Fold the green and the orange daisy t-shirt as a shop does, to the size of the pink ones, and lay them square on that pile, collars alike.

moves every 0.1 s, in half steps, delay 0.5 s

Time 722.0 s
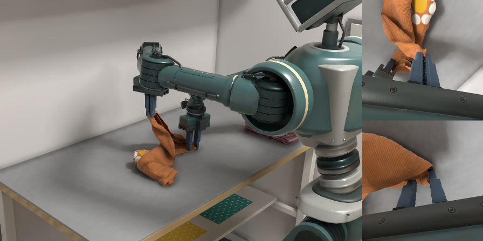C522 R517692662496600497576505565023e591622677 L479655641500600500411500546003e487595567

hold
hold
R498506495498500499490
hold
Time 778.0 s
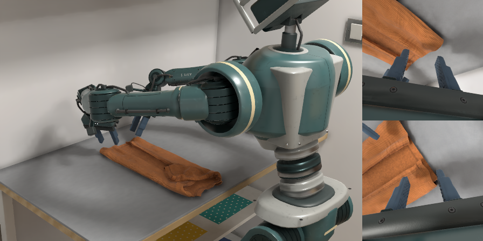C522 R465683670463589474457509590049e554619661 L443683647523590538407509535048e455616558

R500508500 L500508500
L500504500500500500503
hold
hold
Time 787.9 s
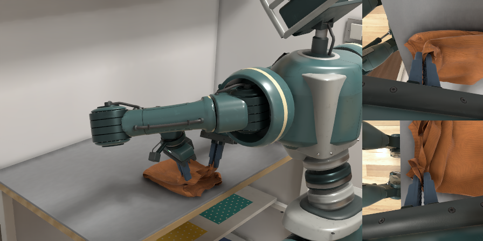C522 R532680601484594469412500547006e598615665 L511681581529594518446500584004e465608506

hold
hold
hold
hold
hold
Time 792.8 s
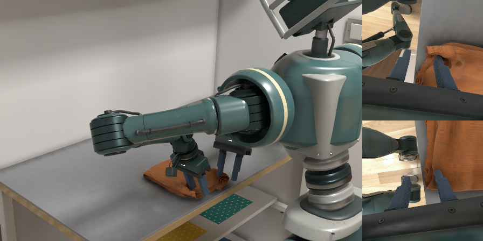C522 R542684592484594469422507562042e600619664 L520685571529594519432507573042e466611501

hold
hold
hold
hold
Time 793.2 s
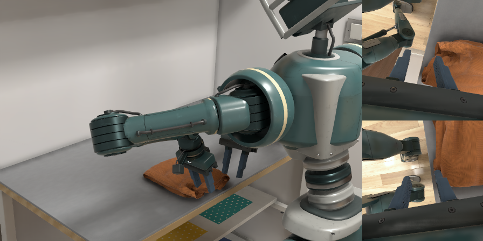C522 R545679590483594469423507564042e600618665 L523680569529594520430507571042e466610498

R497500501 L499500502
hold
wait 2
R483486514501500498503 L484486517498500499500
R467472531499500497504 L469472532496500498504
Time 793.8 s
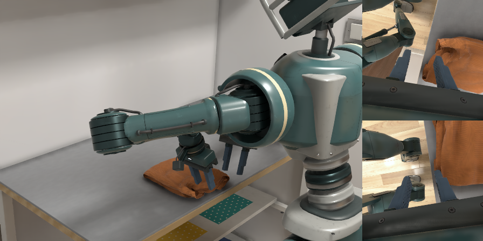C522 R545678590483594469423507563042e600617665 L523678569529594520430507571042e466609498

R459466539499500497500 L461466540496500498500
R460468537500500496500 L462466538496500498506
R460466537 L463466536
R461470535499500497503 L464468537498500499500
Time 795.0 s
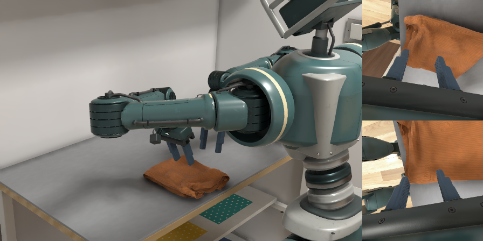C522 R527667606490595470424512564049e595609665 L507668585532593515430513570048e464603507

R459508543507502490500 L458506543497498497500e503502543
R467506536504502491500 L465504535497498497500e504500537
R480504520 L480502520e502498520
R493502506 Le500498504
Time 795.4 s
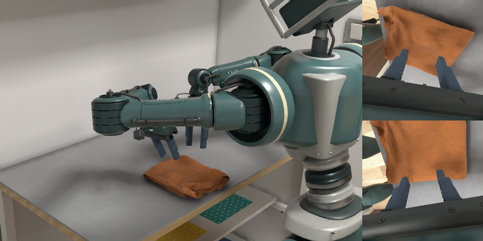C522 R516669617499596473427518566053e587609661 L496670597537592512431518570051e464605516

R500500500502500501500
R500498500
R499504502 L497504501
R491520511500502500500 L492518508502502501500
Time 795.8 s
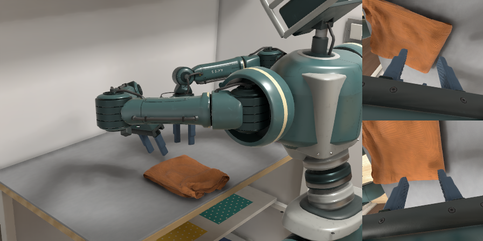C522 R508671625506597476430521568053e578608655 L487671605540591511431522569054e465607525

R484540517501504498500 L487536514502504501497
R487548514 L490544513
R492546508500500500495 L492546508500500500496
R497544501 L499544502
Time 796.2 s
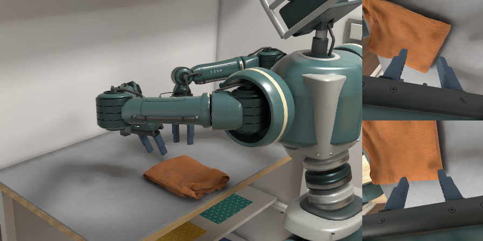C522 R508671626506597477430521569053e578609655 L487671605539591511430522568054e465606526

R501542498500500500497 L501540498502500501497
R503538497 L502536496
R503532497 L502532496
R501526498 L503528499
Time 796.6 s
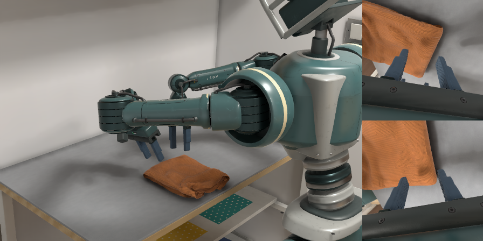C522 R505679629506597477432521570053e575612652 L485679607540591511432521570049e465610529

R500522500 L502524501
R500514500 L500514500
hold
hold
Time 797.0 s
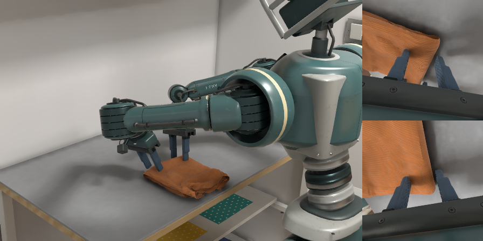C522 R506687628506597476432521570046e575617650 L485687607539591512432521570046e466614529

hold
R500502500500500500494 L499500502498500499493
R500502500498500499487 L499500502498500499486
R497502501 L499500502498500499500
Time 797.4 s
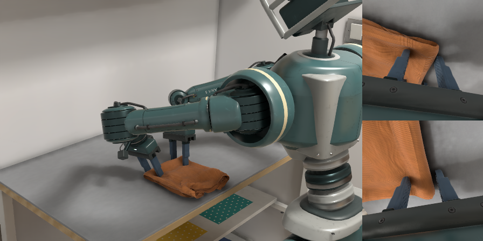C522 R506691628506597476431521570045e575619649 L485691607539591512432521570046e467617530

R497500501499500497489 L497500501498500499490
R499500502499500497500 L497500501499500497500
R499500502498500499493 L497500501499500497494
R497500501498500499500 L497500501498500499500
R497500501498500499495 L497500501498500499494
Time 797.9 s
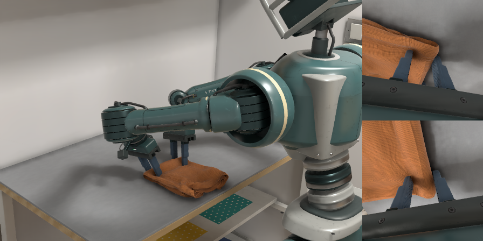C522 R506691628506597476432522570033e574619649 L485691607540591511432522570032e467617531

R497500501498500499500 L497500501498500499500
R497500501498500499492 L499500502498500499492
R497500501499500497492 L499500502499500497493
R499502502499500497495 L499500502499500497495
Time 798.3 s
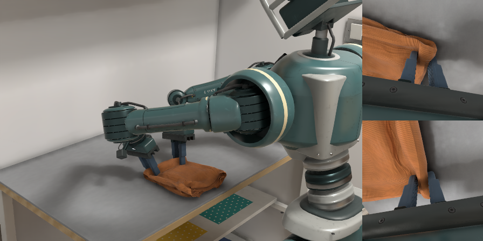C522 R505691628508596475432524569020e574619649 L485691607541591510432524569020e467617531

R499502502 L500502500498500499495
hold
hold
hold
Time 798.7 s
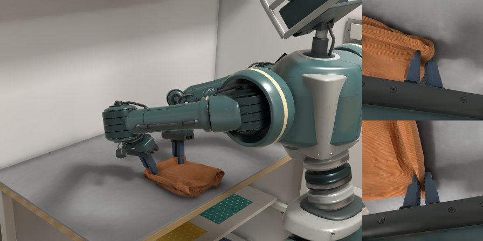C522 R505690628509596473432525569009e573620648 L484690608542590508432525569009e468617532

hold
R500488500503500503500 L500488500502500501500
R503472499505500504500 L501472498505500504500e492480488
R503458499506500507500 L503460497506498507500e490472478
R503452497506498507500 L504454495506498507500e490470478
R506448496506498507500 L503450497507500505500e492472479
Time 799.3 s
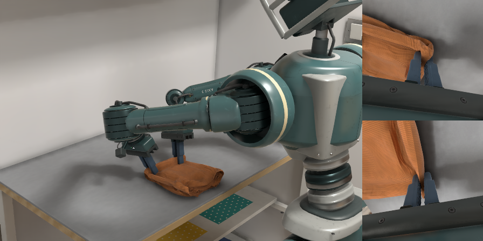C522 R505690628510596473432527569007e572620647 L484690608543590508432526569008e468617533

R506450496506500507500 L503450497507500505500e493472482
R504456495507500505500 L503456497505498504500
R503464497505498504500 L503466497505498504500
R501478498 L501480498
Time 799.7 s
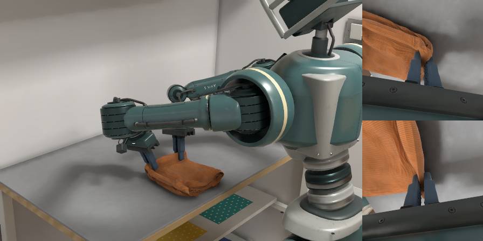C522 R505685628507597475432522569007e574616650 L485685607540591510431522569008e466614530

hold
R500500500500500500500 L500500500
hold
hold
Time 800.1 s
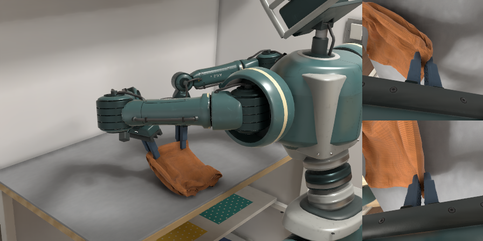C522 R507675627502598480430515570007e578610654 L486675607536592515430516569007e465608526

hold
hold
hold
hold
hold
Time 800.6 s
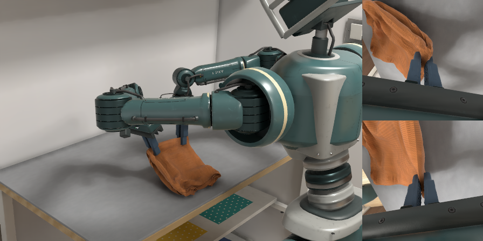C522 R507672627501598481429514570007e578608655 L486672606535592516429515569007e464607524

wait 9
R507476494505500504500e509480508 L507478494503500503500
R512454488508500508500e515462515 L514454488508500508500
R514442487509500508500 L514444487509500510500
R516446487508500508500 L514448487507500509500
R514446488508500508500 L514446488509500508500
R516446487509500508500 L517446486509500508500
R516444487509500508500 L514444487509500508500
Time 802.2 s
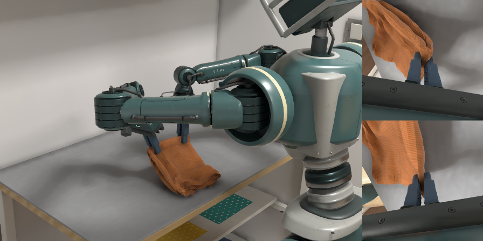C522 R507668626499599483429511570007e579607656 L487669606534593518429512570007e464605523

R515442491509500510500 L515440491509500508500
R513442495509500510500 L514442493509502510500
R513440495509500508500 L514442493509502510500
R514440493509500508500 L514440493509500508500e503472484
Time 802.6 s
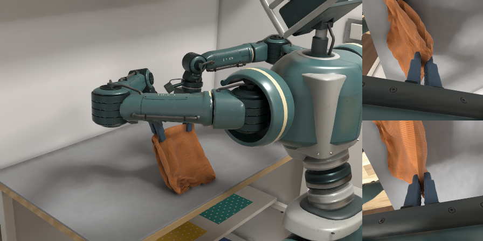C522 R511657623493599490429502570007e583599659 L490658603527593524429502570007e464600517

R516442494511500509500 L515440496511500509500e504470486
R519444502512500512500 L518444503512500512500
R523446512513500514500 L523448512513502514500
R523448517515502515500 L525450517515502515500
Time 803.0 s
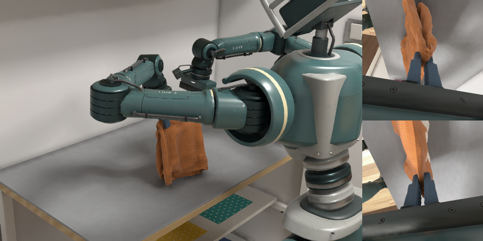C522 R514644622485599497429492570007e587591661 L493645601520593530429492570007e464596512

R525448517515502515500 L523448518515502515500
R524448515516502513500 L523448517516502513500
R523450517516502513500 L525450517516502513500
R524458519517500516500 L524460521517500516500
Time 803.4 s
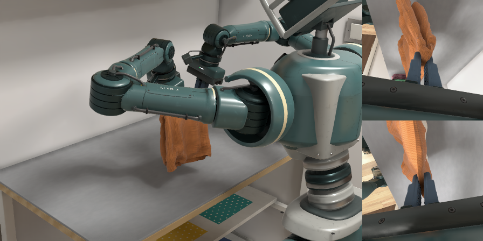C522 R518632621477597506430480569007e590583661 L497632601513591539430481569007e464590509

R526468525517500516500 L525468524517500516500
R526474526517500516500 L526472526517500516500e507472525
R524474526517500516500 L526474526517500516500
R526472526517500516500 L526474525517500516500
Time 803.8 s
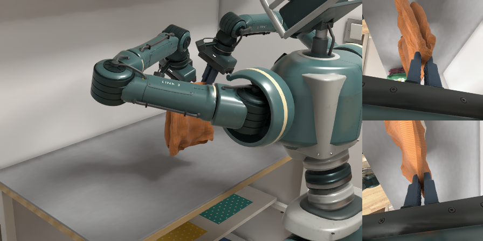C522 R523620625467593517435464567007e598576663 L502621605503587549434465567007e465585512

R524474526516500513500 L523476523515500515500
R513484514509500508500e526490500 L513484514511500509500
R505496504 L505494504
R500500500502500501500
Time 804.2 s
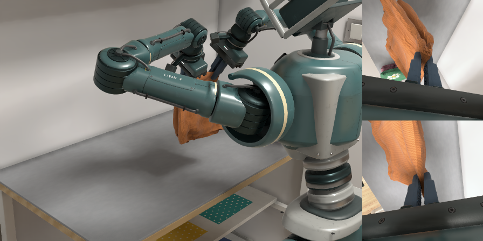C522 R529614630456585528440448561007e607573664 L507614610493580559439449561007e466580517

hold
hold
hold
hold
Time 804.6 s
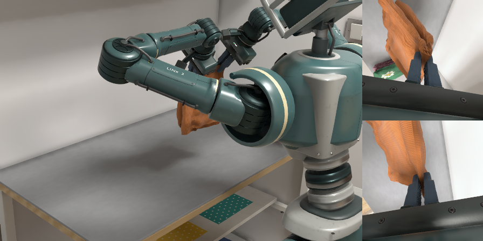C522 R533609634449578536445439556007e615571665 L512610614487573567444439556007e468576523

hold
hold
hold
L500500500
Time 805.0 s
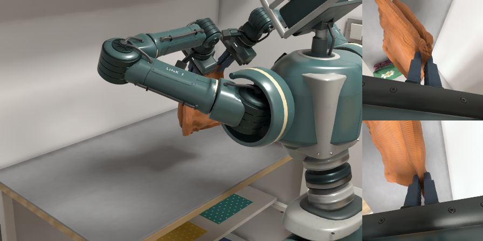C522 R533609634449578536445438556007e615571665 L512610614487573567444439556007e468576523

hold
hold
hold
hold
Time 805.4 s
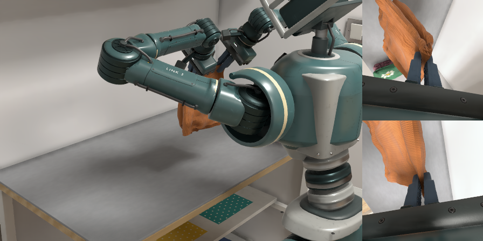C522 R533609634449578536445438556007e615571665 L511610614487573567444439556007e468576523

B501500498
B501498490
L500500500499500502500 B502496477
B502493463
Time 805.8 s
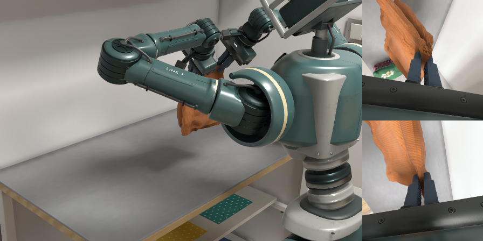C522 R533609634449578536445438556007e615571665 L511610614487573567444439556007e468576523

B503491450
B503490440
B504488433
B504487428
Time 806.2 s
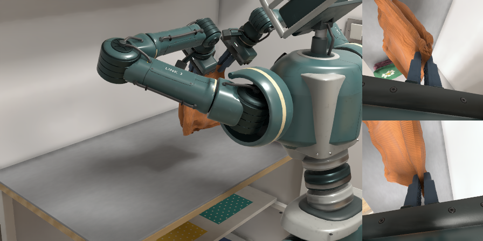C522 R534609635450578537446438557007e617571665 L513610616488573567445439557007e467576524

B505487425
B504487426
B504488430
B504489435
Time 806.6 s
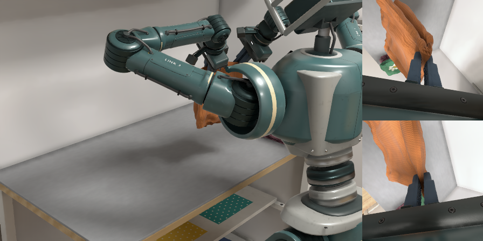C522 R551609647456578544455438565007e635571664 L527610631499574568455439565007e468576546

B504490443
B503492454
B502494467
B501496480
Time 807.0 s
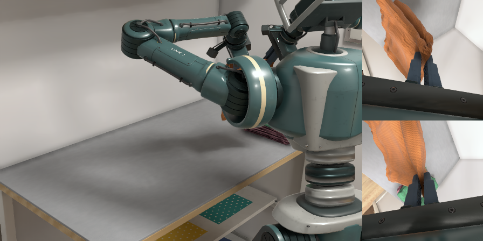C522 R578609658467578553471438573007e663571656 L551610648513574566471439574007e474576578

hold
hold
hold
hold
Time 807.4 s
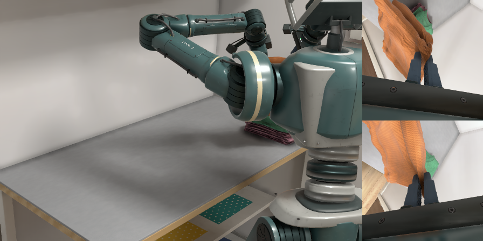C522 R599609663476578558483438577007e684571646 L570610657524574563483439577007e484576602

hold
hold
hold
hold
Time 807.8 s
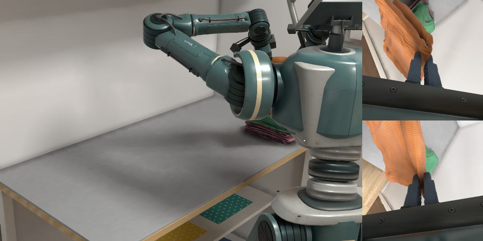C522 R601609663477578558484438577007e688571644 L573610658525574563485439578007e486576607

hold
R494498528506494502500 L495500522506494502500
R488498558510486502500 L490498544512486503500
R486498572512484503500 L488498554512484503500
R485498570514484504500 L488498554512484503500
R484496567514484504500 L488498554514484504500
R484498567513484506500 L488498554513484506500
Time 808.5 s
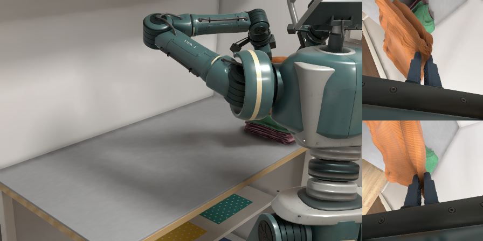C522 R601609664477578558484438577007e688571644 L572610658525573563484439577007e486576606

R483498569513486506500 L488498554513484506500
R483498569515486506500e503516503 L489498552513484506500e523496518
R482498566515484506500 L489498552513484506500e524494519
R482498566512484507500 L490498552513484506500
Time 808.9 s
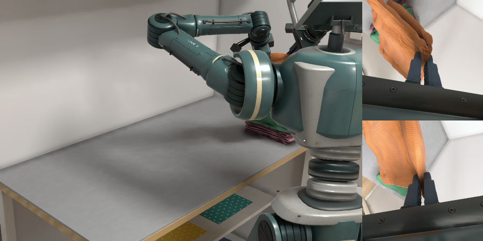C522 R598609678468572562476431569007e690576645 L570609670515568572477432569007e489576610

R483500569512484507500 L492500553513484506500
R485502570514484508500 L494504554512484507500
R486502568514482508500 L495504552514484508500
R486502568512482507500 L495502552514482508500
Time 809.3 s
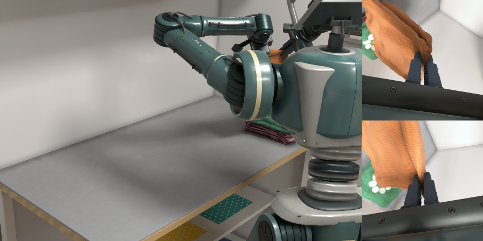C522 R594609693458565564472424559007e691581646 L567609681504561579472425560007e494576614

R486502568512484507500 L496502555512482507500
R486504568514484508500 L496504555511482509500e545500526
R486504568513484510500 L497502553511482509500
R488502567511484509500 L497502551511484509500
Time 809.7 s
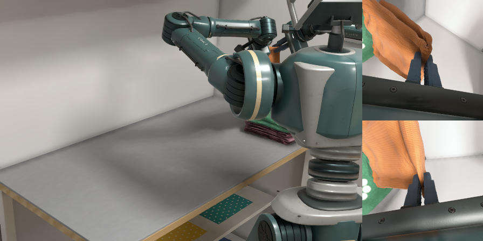C522 R591609708448557563469418548007e690585647 L566610693491554584469419549007e500576620

R492506553510488507500 L500508541510488507500
R496512540508492506500 L502512531507490505500
R499514532507492505500 L504514526505492504500
R501516533505492504500 L506514527505492504500
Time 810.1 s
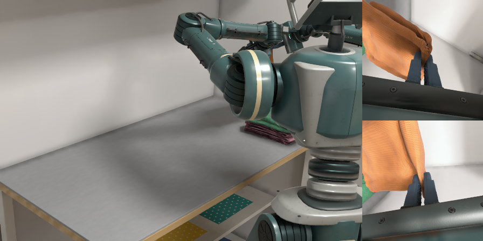C522 R588610723437548560468413537007e686590650 L565610705476545586469413537007e509577626

R501516533505492504500 L504516526505492504500
R500514530505494504500 L505514524505494504500
R499508517506496502500 L503508514
R499502506 L500502504502498501500
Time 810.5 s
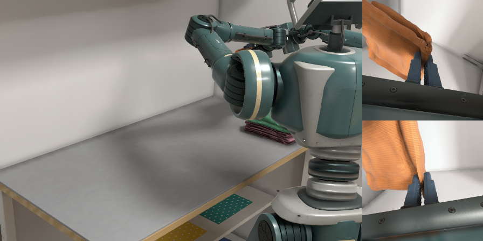C522 R586612734429541557470409529007e681596652 L565612713466539586470409530007e518579630

R500498500
hold
hold
hold
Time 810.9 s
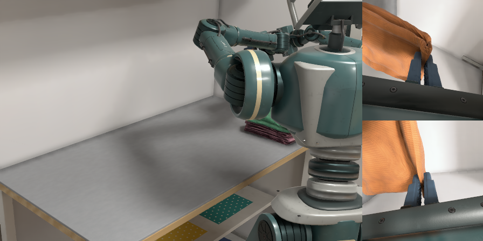C522 R586615741425538554472407525007e676602654 L566615719461536585471408525007e525583633

L499500497
R501498498
hold
hold
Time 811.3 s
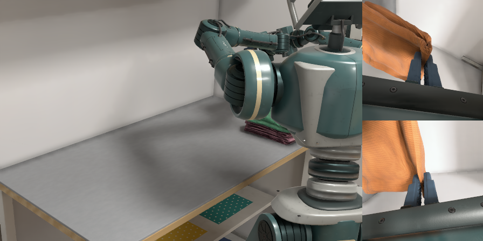C522 R586615741424537554471407524007e675603654 L566615719461535585471408525007e525583633

hold
hold
hold
hold
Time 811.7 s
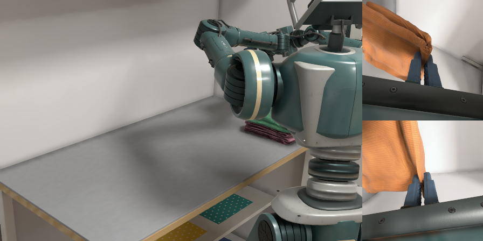C522 R586615740425537554471407524007e676603654 L566616719461535585471408525007e525583633

hold
hold
hold
hold
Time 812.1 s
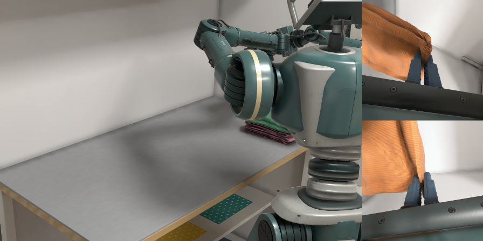C522 R586615740425537554471407524007e676603654 L566616719461535585471408525007e525583633

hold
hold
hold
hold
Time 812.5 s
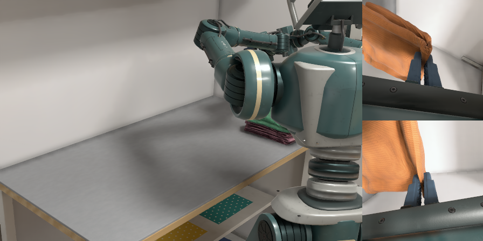C522 R586615740425537554471407524007e676603654 L566616719461535585471408525007e525583633

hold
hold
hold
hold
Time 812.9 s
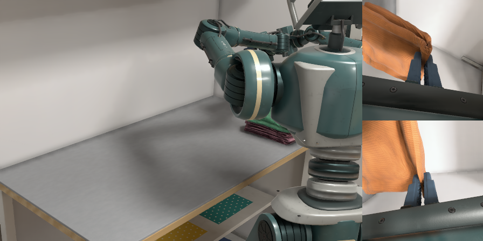C522 R586615740425537554471407524007e676603654 L566616719461535585471408525007e525583633

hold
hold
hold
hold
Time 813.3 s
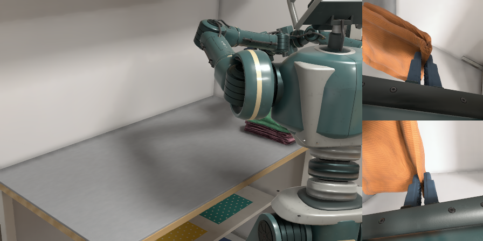C522 R586615740425537554471407524007e676603654 L566616719461535585471408525007e525583633

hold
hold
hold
R508520492500500500500 L508518491
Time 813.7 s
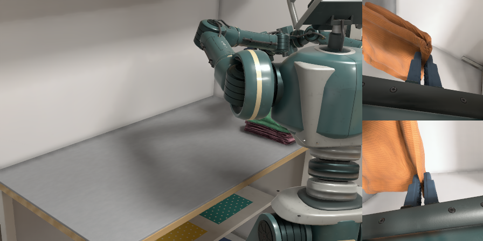C522 R586615740425537554471407524007e676603654 L566616719461535585471408525007e525583633

R518538484 L516538483e511512505
R523548482 L521548481e515516506
R521546483 L521544483
R514542487 L515542485
R511540490 L509540489
